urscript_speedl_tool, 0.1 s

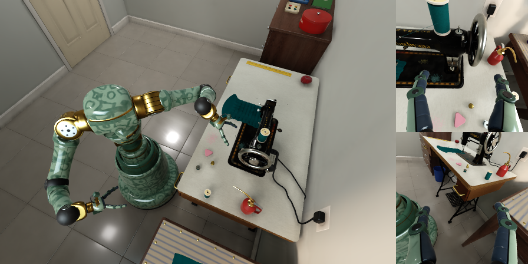R -292 786 215, 81 36 47, 57 -27 -78, 83, tips 0 -50 96, 0 49 97. L 149 680 438, 70 61 -37, -43 -5 -90, 83, tips 0 50 96, 0 -49 97. Camera 1650, 1 83 55, 100 -2 0

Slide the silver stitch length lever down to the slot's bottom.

speedl(in_tool([0.000, 0.000, 0.000, 0.00, 0.00, 0.00]), a=5) # right
rq_move(0) # right
set_thumb([0.000, 0.000, 0.000]) # right
set_index([0.000, 0.000, 0.000]) # right
speedl(in_tool([-0.007, -0.018, 0.023, 0.16, 0.01, 0.05]), a=5) # left
rq_move(0) # left
set_thumb([0.000, 0.000, 0.000]) # left
set_index([0.000, 0.000, 0.000]) # left
